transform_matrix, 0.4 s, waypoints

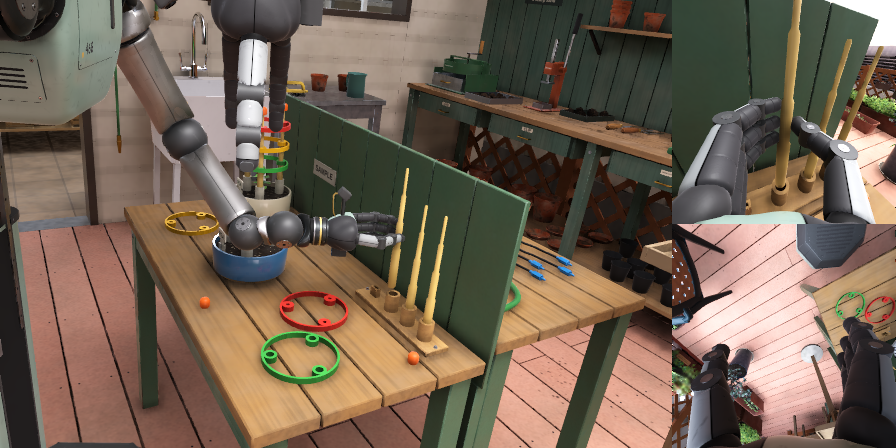R 386 -405 1237, 0 0 -100, 0 100 0, 126, tips 0 -75 145, 23 74 147, 0 74 147, -23 74 147. L 675 129 910, 100 1 0, 1 -100 1, 9, tips 0 16 145, 23 -11 146, 0 -11 146, -23 -11 146. Base. Camera 404 -933 1363, 12 92 -38, 99 -10 10
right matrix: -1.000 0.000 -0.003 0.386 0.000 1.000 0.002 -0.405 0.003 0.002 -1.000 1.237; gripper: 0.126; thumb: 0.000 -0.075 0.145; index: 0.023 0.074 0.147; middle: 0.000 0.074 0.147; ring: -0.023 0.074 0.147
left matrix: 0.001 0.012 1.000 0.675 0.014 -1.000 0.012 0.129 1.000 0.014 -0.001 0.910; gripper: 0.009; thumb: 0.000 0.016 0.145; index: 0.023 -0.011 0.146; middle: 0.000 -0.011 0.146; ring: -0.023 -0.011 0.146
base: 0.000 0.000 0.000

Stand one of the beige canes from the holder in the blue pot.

right matrix: -1.000 0.000 -0.003 0.385 0.000 1.000 0.002 -0.405 0.003 0.002 -1.000 1.238
left matrix: 0.000 0.284 0.959 0.552 0.008 -0.959 0.284 0.229 1.000 0.008 -0.002 0.937; gripper: 0.000; thumb: 0.000 0.005 0.141; index: 0.023 -0.005 0.144; middle: 0.000 -0.004 0.144; ring: -0.023 -0.003 0.143
